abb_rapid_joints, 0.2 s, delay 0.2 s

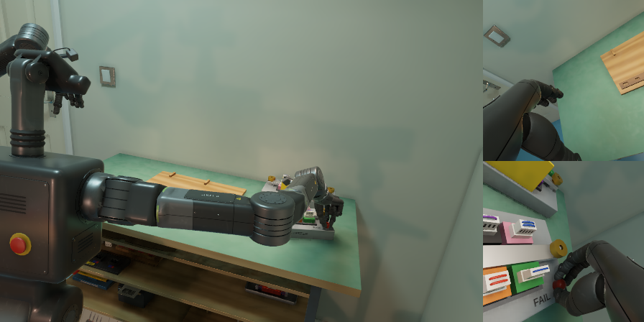R joints 69 94 -63 77 64 -52 27, 434 -742 55, -3 -21 -98, 81 -58 10, 8, tips 14 36 123, 23 59 125, 5 60 125, -10 43 56, -22 42 51. L joints 133 35 -62 111 96 -115 75, 385 124 361, 0 0 -100, -100 0 0, 96, tips 15 12 123, 21 -106 124, 4 -106 125, -13 -107 122, -28 -104 102. Torso joints 174. Base. Camera -558 -544 598, 93 10 -34, 14 -99 9
T_ROB_R: MoveAbsJ [69.4,93.7,-62.7,77.5,64.5,-51.6,27.5], vmax, fine, tool0;
T_ROB_R: g_MoveTo 8.4;
T_ROB_R: Set_thumb [14.0,36.2,123.3];
T_ROB_R: Set_index [23.2,59.4,124.9];
T_ROB_R: Set_middle [5.1,59.8,125.4];
T_ROB_R: Set_ring [-10.2,43.2,55.7];
T_ROB_R: Set_little [-21.9,41.7,50.8];
T_ROB_L: MoveAbsJ [132.5,35.5,-62.0,110.6,95.9,-115.2,75.4], vmax, fine, tool0;
T_ROB_L: g_MoveTo 96.0;
T_ROB_L: Set_thumb [15.1,12.0,123.1];
T_ROB_L: Set_index [21.1,-105.7,124.2];
T_ROB_L: Set_middle [4.0,-106.2,125.3];
T_ROB_L: Set_ring [-12.5,-106.9,121.5];
T_ROB_L: Set_little [-28.1,-104.4,102.2];
Set_torso [173.7];
Set_base [0.0,0.0,0.0];

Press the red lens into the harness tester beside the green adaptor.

T_ROB_R: MoveAbsJ [69.5,93.7,-62.5,77.7,64.5,-52.3,27.3], vmax, fine, tool0;
T_ROB_R: g_MoveTo 0.0;
T_ROB_R: Set_thumb [17.9,53.1,116.3];
T_ROB_R: Set_index [21.8,48.7,121.4];
T_ROB_R: Set_middle [6.1,49.6,120.3];
T_ROB_R: Set_ring [-10.6,42.8,55.3];
T_ROB_R: Set_little [-21.5,41.6,50.8];
T_ROB_L: MoveAbsJ [132.6,35.6,-61.9,110.6,95.9,-115.2,75.3], vmax, fine, tool0;
Set_base [0.1,0.1,0.0];
